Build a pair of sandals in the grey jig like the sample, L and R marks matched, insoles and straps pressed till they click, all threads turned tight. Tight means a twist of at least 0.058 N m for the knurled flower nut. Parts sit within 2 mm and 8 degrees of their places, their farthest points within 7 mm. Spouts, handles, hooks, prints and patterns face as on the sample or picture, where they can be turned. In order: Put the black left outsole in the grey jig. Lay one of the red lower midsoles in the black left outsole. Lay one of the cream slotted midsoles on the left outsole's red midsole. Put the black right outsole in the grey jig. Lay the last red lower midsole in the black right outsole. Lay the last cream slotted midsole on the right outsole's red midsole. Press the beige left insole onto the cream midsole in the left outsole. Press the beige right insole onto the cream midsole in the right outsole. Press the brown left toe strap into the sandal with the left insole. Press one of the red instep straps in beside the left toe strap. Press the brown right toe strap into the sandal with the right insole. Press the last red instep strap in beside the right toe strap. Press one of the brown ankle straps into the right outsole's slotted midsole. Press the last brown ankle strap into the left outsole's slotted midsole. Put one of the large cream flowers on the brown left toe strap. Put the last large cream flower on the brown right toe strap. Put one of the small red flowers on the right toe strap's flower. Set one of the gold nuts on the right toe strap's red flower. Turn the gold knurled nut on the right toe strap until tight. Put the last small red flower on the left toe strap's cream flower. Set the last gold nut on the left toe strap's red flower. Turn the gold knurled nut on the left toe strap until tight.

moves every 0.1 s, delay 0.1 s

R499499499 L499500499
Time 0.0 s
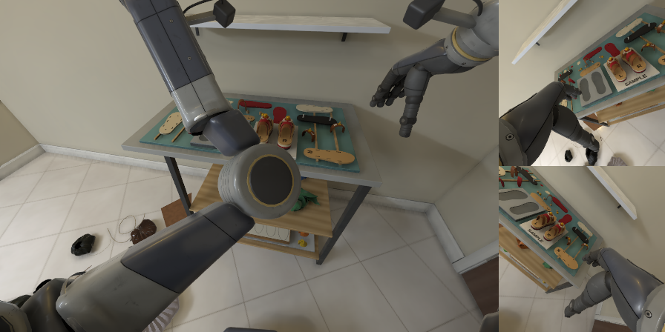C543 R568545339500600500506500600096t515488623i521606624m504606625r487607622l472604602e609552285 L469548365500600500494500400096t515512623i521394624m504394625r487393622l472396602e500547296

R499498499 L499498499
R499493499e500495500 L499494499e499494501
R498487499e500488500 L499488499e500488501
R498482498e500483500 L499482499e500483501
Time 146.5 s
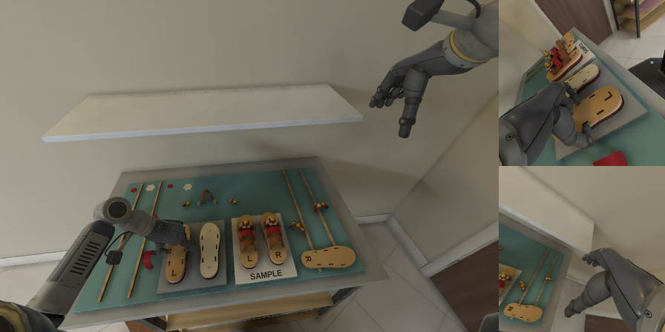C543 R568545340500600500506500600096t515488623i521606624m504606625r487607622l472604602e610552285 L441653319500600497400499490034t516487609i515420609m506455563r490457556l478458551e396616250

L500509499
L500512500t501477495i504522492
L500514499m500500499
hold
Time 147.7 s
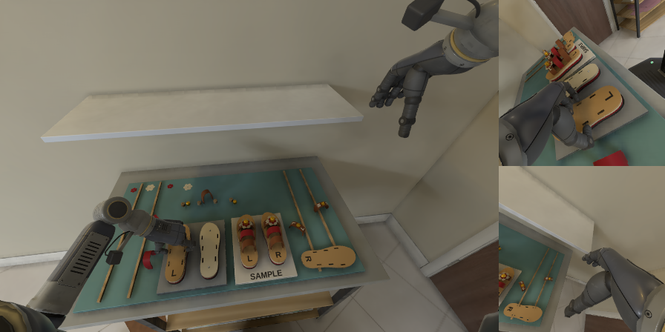C543 R568545340500600500506500600096t515488623i521606624m504606625r487607622l472604602e610552285 L441653319500600497400499490036t517488610i516419610m506455562r490457556l478458551e396617250

L500499499t500503505
Lm500501503r500501502l500501501
Lt499499501i499500501m500501507r500502504l501503503
Lm500501509r500501503l500501503
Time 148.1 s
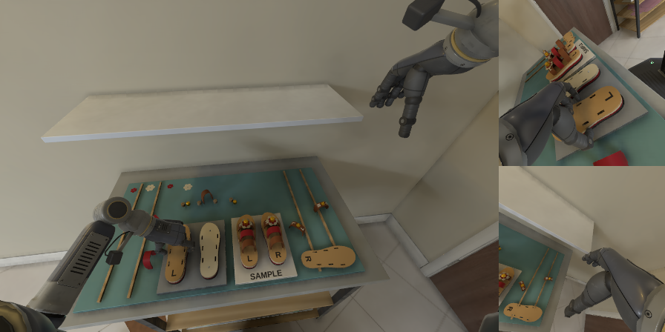C543 R568545339500600500506500600096t515488623i521606624m504606625r487607622l472604602e610552285 L441653319500600497400499490042t516493616i516415616m506456564r490458557l478459552e396617250

Lr500501506l500501505
Lm500500505l500501504
Lr500501505l501501504
Lr500500502
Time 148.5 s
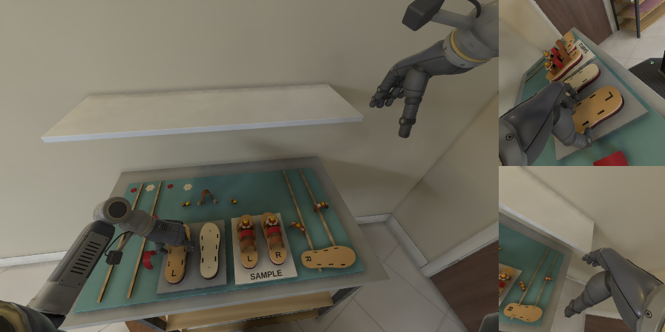C543 R568545339500600500506500600096t515488623i521606624m504606625r487607622l472604602e610552285 L441653319500600497400499490041t515491616i515415617m506457573r490460564l478461558e396617250

Ri499500500m500493500r500499500 Lr500500502
Ri497500500m500467494r500480501l501492504 Ll500500501
Ri495500500m501445473r501448487l503463506
Rm502450457r502438457l507439486
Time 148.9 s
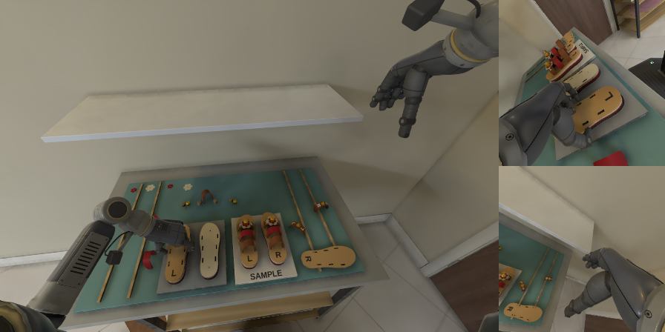C543 R568545339500600500506500600091t515488623i519606624m504582622r487592623l472598605e610552285 L441653319500600497400499490041t515491616i515415617m506457574r490460566l479461559e396617250

Ri497500500m502474462r502460448l506448460
Rr502488462l504475456
Rm500498493r501499488l500497472
Rm500500494r500500498l500500492
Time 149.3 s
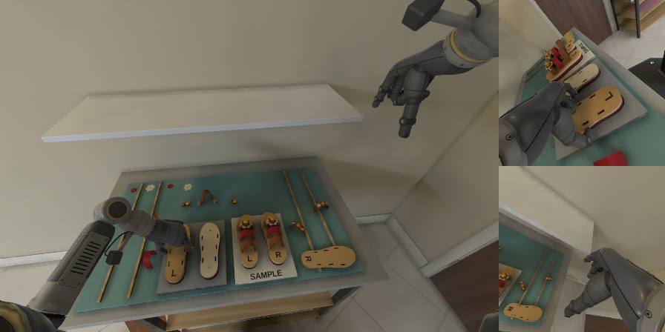C543 R568545339500600500506500600072t515488623i515605624m506544579r490540569l479538566e610552285 L441653319500600497400499490041t515491616i515415617m506457574r490460566l479461560e396617250

R500500499r500500498l501500498 L500499499
R499505500r500500498l501500498e502503498 L500496499
R498512502r500500498l500500498e504503495 L499492499
R497523505500499500500r500500498l500500499e509507489 L495487500500499500500
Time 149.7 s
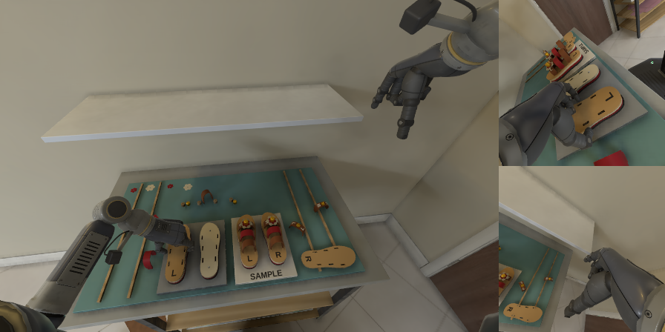C543 R568547340500600500506500600072t515488623i515605624m506544574r490540568l479538561e610553285 L441652319500600497400500491041t515491616i515415617m506457574r490460566l479461560e396616250

R496534507500498500500t500504501i500492501l500501499e512508484 L489483501500498501500
R496544507t500512501i500484500e513510481 L479482502500496501500
R495550506500498500500i500485497e511519484 L469482504501493500500
R495552504t500511499i500493499e506530490 L459485505501491500500
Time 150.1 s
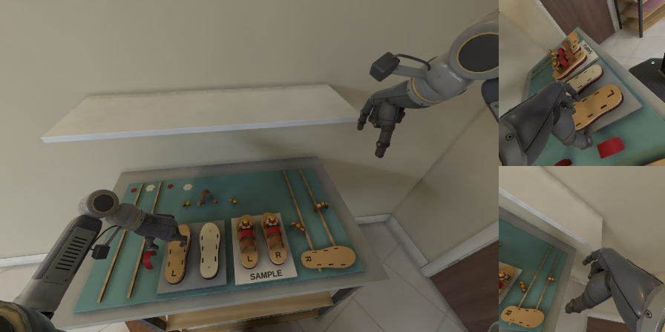C543 R566563343500600500504500600057t515496624i515592625m506544574r490540566l479539559e614556278 L434645320499600497401499486041t515491616i515415617m506457574r490460566l479461560e393614250

R495552502501498500500t500508497i500497496e503536492 L453487506500491500500
R495552498501498500500t500506496e503536488 L451489507500490500500
R495553494500498500500t500506500i500497500e502536485 L451489507501490500500
R496552491500498500500t501512501i501489500m500500498r500501498l500500498e501534483 L451488506501490501500
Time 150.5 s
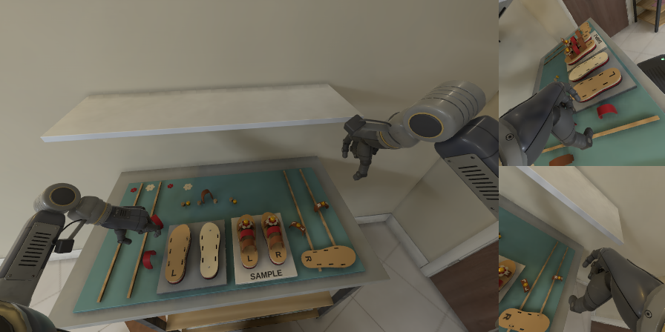C543 R564586344500600500501500600044t515506621i515586620m506544574r490540566l479539559e617570273 L414640324500600497404499471041t515491616i515415617m506457574r490460566l479461560e389609248

R497552488500498500500t500500497i500500499m500499500r500501500l500499500e500535479 L451488506501490501500
R498551485500498500500t500503499i500498501l500499500e499535475 L451488507501490500500
R498550482500498500500t500510497i500492499m500500497r500500498l500500498e498533471 L453488507501490500500
R498549479500498500500t499496498i499503498m500500501r500500501l500500501e497532468 L459489505501491501500
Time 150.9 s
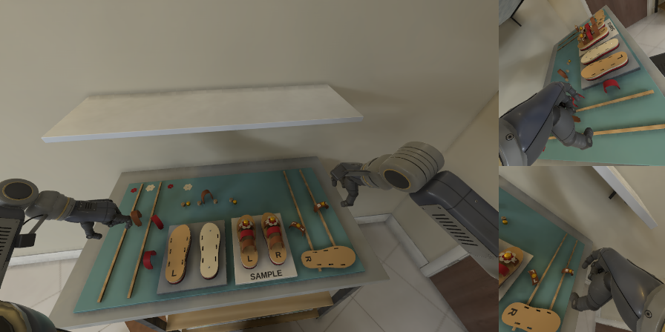C543 R562609339500600500498500600036t516512621i515582622m506543574r490541566l479539559e617585264 L393635327500600499410500457041t515491616i515415617m506457574r490460566l479461560e384603248

R499548477500498500500t498493498i500507498e495530464 L465490504501492501500
R500547474500498500500m500500502e493528460 L476493503501495500500
R500546472500498500500i500503500e491525457 L486495502500497500500
R500545471e490520456 L494498500
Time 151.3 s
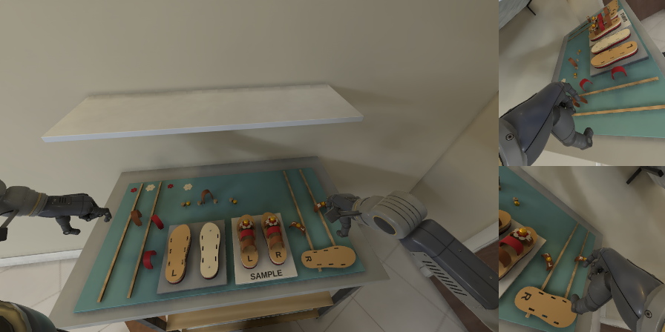C543 R561630329500600500495500600041t514508619i515586620m506543574r490541566l478539560e615598248 L379631329501600500414500449041t515491616i515415617m506457574r490460566l479461560e381598250

R500542471499498500500e489514457 L498499499500499501500
R500536475e491508464
R500530481500499500500t501500500e493504473
R500521488
